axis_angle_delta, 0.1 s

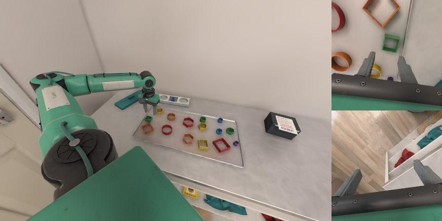R 430 -444 266, 0 0 -100, 0 100 0, 110. L 412 539 64, -1 0 -100, -41 91 0, 48. Base. Head 48 41. Camera 109 63 553, 51 56 -65, 74 -67 0

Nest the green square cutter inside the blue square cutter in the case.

right position: 0.0 0.0 0.0
left position: -1.9 -0.3 -0.7; rotation: -0.01 0.04 -1.00 1.3
base: 0.0 0.0 0.0
head: -0.1 0.0
